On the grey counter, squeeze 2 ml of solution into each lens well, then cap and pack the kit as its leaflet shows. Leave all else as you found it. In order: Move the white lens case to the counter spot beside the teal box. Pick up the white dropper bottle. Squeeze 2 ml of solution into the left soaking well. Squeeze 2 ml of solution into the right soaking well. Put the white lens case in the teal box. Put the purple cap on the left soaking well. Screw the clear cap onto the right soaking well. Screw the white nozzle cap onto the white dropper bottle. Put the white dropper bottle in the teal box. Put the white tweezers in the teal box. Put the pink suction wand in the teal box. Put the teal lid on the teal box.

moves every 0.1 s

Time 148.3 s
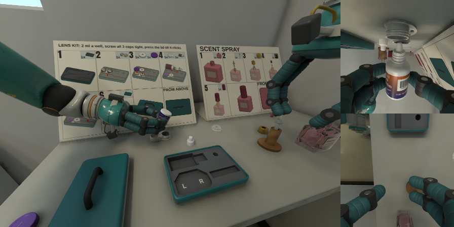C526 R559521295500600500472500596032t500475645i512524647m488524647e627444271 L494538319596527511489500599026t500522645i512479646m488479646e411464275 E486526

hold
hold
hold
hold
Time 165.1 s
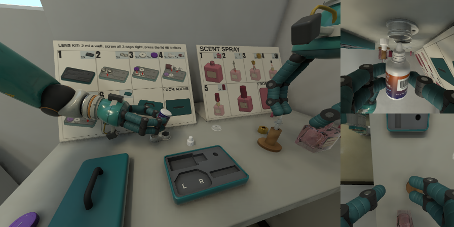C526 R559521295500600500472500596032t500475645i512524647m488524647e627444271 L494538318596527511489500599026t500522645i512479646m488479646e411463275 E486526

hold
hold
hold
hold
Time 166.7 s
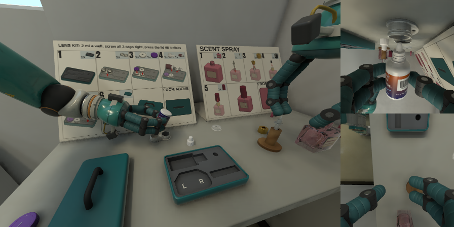C526 R559521295500600500472500596032t500475645i512524647m488524647e627444271 L494538318596527511489500599026t500522645i512479646m488479646e411463275 E486526

hold
hold
hold
hold
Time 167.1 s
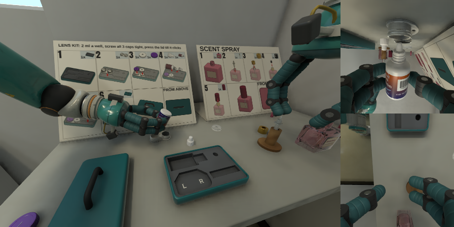C526 R559521295500600500472500596032t500475645i512524647m488524647e627444271 L494538318596527511489500599026t500522645i512479646m488479646e411463275 E486526

hold
hold
hold
hold
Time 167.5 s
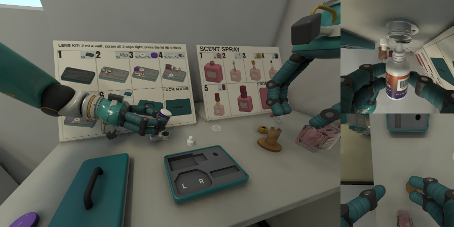C526 R559521295500600500472500596032t500475645i512524647m488524647e627444271 L494538318596527511489500599026t500522645i512479646m488479646e411463275 E486526

hold
hold
hold
hold
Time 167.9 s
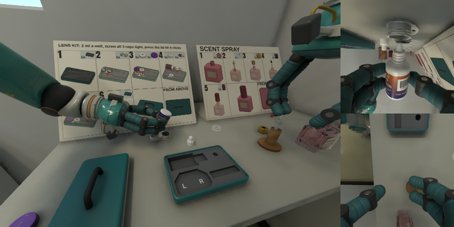C526 R559521295500600500472500596032t500475645i512524647m488524647e627444271 L494538318596527511489500599026t500522645i512479646m488479646e411463275 E486526

hold
hold
hold
hold
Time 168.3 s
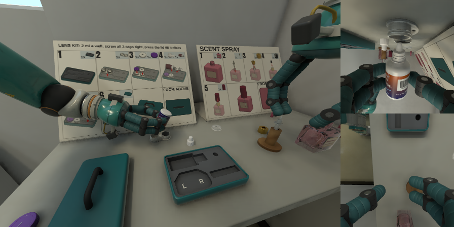C526 R559521295500600500472500596032t500475645i512524647m488524647e627444271 L494538318596527511489500599026t500522645i512479646m488479646e411463275 E486526

hold
hold
hold
hold
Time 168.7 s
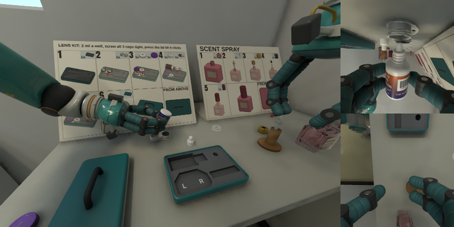C526 R559521295500600500472500596032t500475645i512524647m488524647e627444271 L494538318596527511489500599026t500522645i512479646m488479646e411463275 E486526

hold
hold
hold
hold
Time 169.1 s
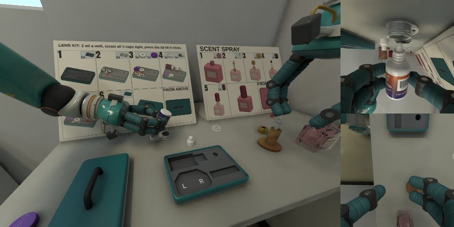C526 R559521295500600500472500596032t500475645i512524647m488524647e627444271 L494538318596527511489500599026t500522645i512479646m488479646e411463275 E486526

hold
hold
hold
hold
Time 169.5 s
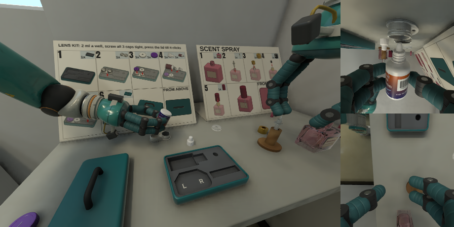C526 R559521295500600500472500596032t500475645i512524647m488524647e627444271 L494538318596527511489500599026t500522645i512479646m488479646e411463275 E486526

hold
hold
hold
hold
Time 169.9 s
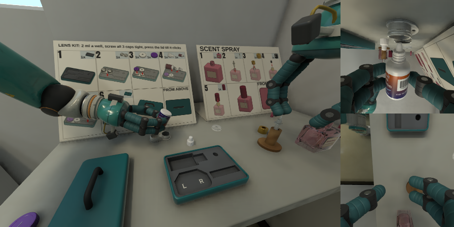C526 R559521295500600500472500596032t500475645i512524647m488524647e627444271 L494538318596527511489500599026t500522645i512479646m488479646e411463275 E486526

hold
hold
hold
hold
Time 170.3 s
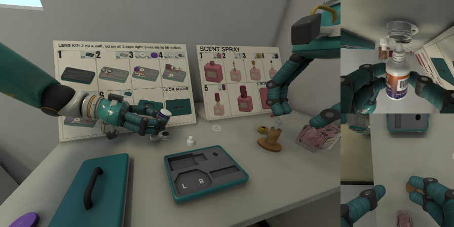C526 R559521295500600500472500596032t500475645i512524647m488524647e627444271 L494538318596527511489500599026t500522645i512479646m488479646e411463275 E486526

hold
hold
hold
hold
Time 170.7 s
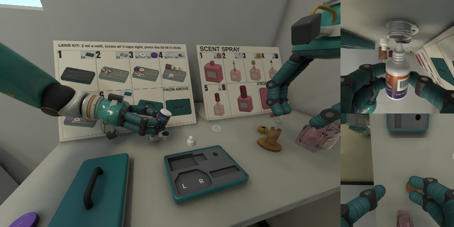C526 R559521295500600500472500596032t500475645i512524647m488524647e627444271 L494538318596527511489500599026t500522645i512479646m488479646e411463275 E486526

hold
hold
hold
hold
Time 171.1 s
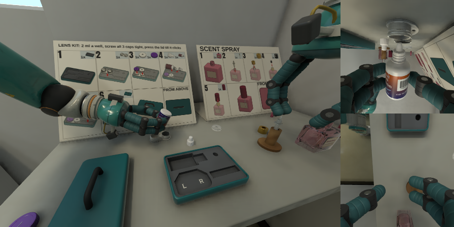C526 R559521295500600500472500596032t500475645i512524647m488524647e627444271 L494538318596527511489500599026t500522645i512479646m488479646e411463275 E486526

hold
hold
hold
hold
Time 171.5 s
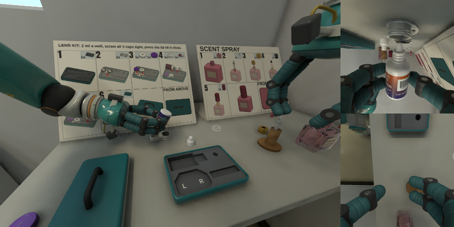C526 R559521295500600500472500596032t500475645i512524647m488524647e627444271 L494538318596527511489500599026t500522645i512479646m488479646e411463275 E486526

hold
hold
hold
hold
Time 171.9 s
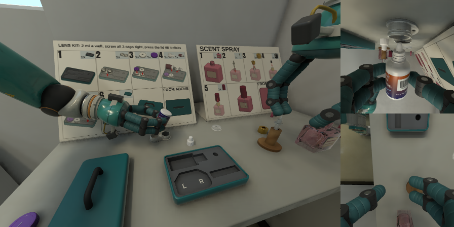C526 R559521295500600500472500596032t500475645i512524647m488524647e627444271 L494538318596527511489500599026t500522645i512479646m488479646e411463275 E486526

hold
hold
hold
hold
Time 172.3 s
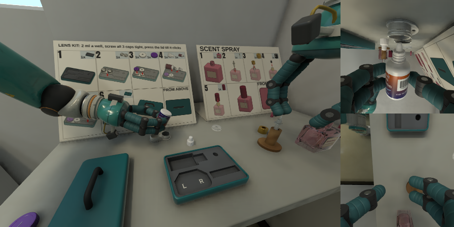C526 R559521295500600500472500596032t500475645i512524647m488524647e627444271 L494538318596527511489500599026t500522645i512479646m488479646e411463275 E486526

hold
hold
hold
hold
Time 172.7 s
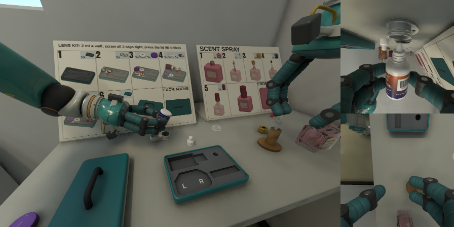C526 R559521295500600500472500596032t500475645i512524647m488524647e627444271 L494538318596527511489500599026t500522645i512479646m488479646e411463275 E486526

hold
hold
hold
hold
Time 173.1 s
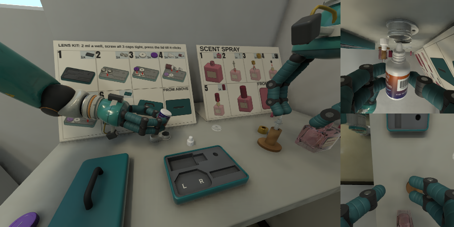C526 R559521295500600500472500596032t500475645i512524647m488524647e627444271 L494538318596527511489500599026t500522645i512479646m488479646e411463275 E486526

hold
hold
hold
hold
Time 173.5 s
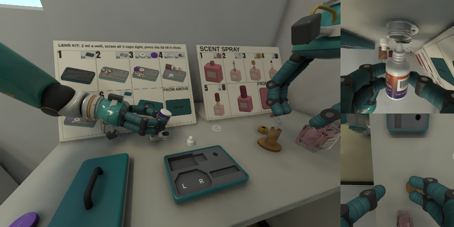C526 R559521295500600500472500596032t500475645i512524647m488524647e627444271 L494538318596527511489500599026t500522645i512479646m488479646e411463275 E486526

hold
hold
hold
hold
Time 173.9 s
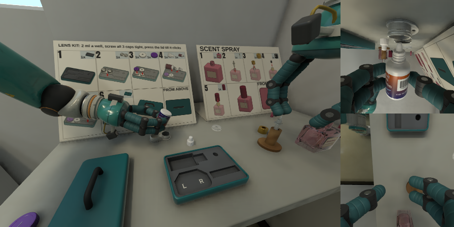C526 R559521295500600500472500596032t500475645i512524647m488524647e627444271 L494538318596527511489500599026t500522645i512479646m488479646e411463275 E486526

hold
hold
hold
hold
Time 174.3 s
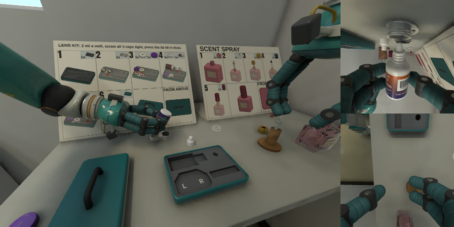C526 R559521295500600500472500596032t500475645i512524647m488524647e627444271 L494538318596527511489500599026t500522645i512479646m488479646e411463275 E486526

hold
hold
hold
hold
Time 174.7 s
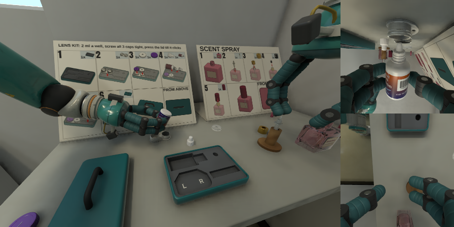C526 R559521295500600500472500596032t500475645i512524647m488524647e627444271 L494538318596527511489500599026t500522645i512479646m488479646e411463275 E486526

hold
hold
hold
hold
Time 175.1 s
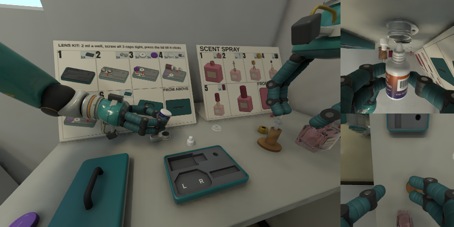C526 R559521295500600500472500596032t500475645i512524647m488524647e627444271 L494538318596527511489500599026t500522645i512479646m488479646e411463275 E486526

hold
hold
hold
hold
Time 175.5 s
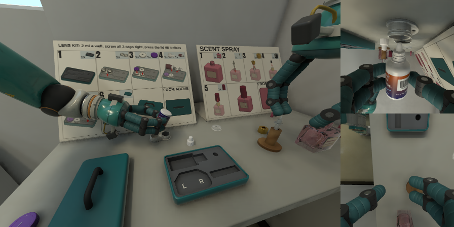C526 R559521295500600500472500596032t500475645i512524647m488524647e627444271 L494538318596527511489500599026t500522645i512479646m488479646e411463275 E486526

hold
hold
hold
hold
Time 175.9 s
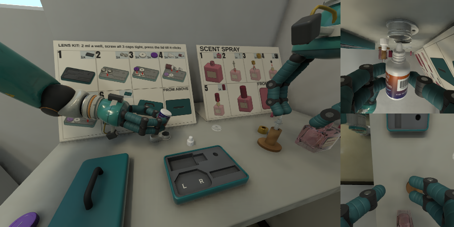C526 R559521295500600500472500596032t500475645i512524647m488524647e627444271 L494538318596527511489500599026t500522645i512479646m488479646e411463275 E486526

hold
hold
hold
hold
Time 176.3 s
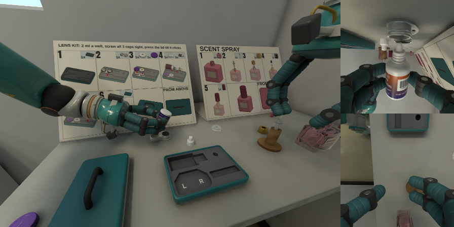C526 R559521295500600500472500596032t500475645i512524647m488524647e627444271 L494538318596527511489500599026t500522645i512479646m488479646e411463275 E486526

hold
hold
hold
hold
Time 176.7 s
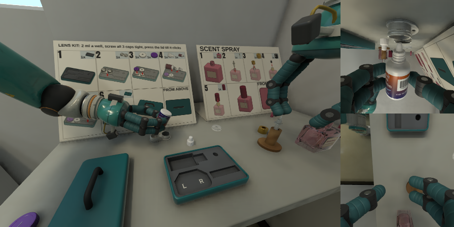C526 R559521295500600500472500596032t500475645i512524647m488524647e627444271 L494538318596527511489500599026t500522645i512479646m488479646e411463275 E486526

hold
hold
hold
hold
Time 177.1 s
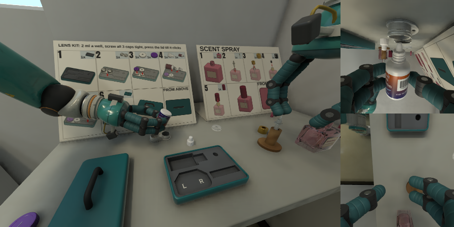C526 R559521295500600500472500596032t500475645i512524647m488524647e627444271 L494538318596527511489500599026t500522645i512479646m488479646e411463275 E486526

hold
hold
hold
hold
